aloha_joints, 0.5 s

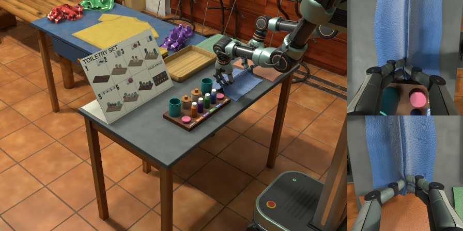R joints 15 -9 67 5 -76 1, 512 -105 54, 9 25 -96, 100 -1 9, 1, tips 0 -9 143, 12 9 144, -12 9 145. L joints 15 -9 66 7 -76 -1, 511 97 54, 9 -27 -96, -100 1 -9, 0, tips 0 8 142, 12 -8 145, -12 -10 145. Torso joints 862. Base. Camera -434 1508 1117, 54 -60 -60, -74 -67 1
[0.264, -0.163, 1.159, 0.119, -1.327, -0.009, 0.00, 0.000, 0.008, 0.142, 0.012, -0.008, 0.145, -0.012, -0.010, 0.145, 0.258, -0.160, 1.174, 0.094, -1.332, 0.009, 0.01, 0.000, -0.009, 0.143, 0.012, 0.009, 0.144, -0.012, 0.009, 0.145, 0.862, 0.000, 0.000, 0.000]

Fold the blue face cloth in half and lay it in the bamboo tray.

[0.244, -0.161, 1.300, 0.146, -1.449, 0.001, 0.00, 0.000, -0.006, 0.135, 0.012, 0.002, 0.140, -0.012, 0.003, 0.140, 0.244, -0.157, 1.306, 0.126, -1.455, 0.009, 0.00, 0.000, 0.007, 0.135, 0.012, -0.003, 0.139, -0.012, -0.004, 0.140, 0.862, 0.000, 0.000, 0.000]
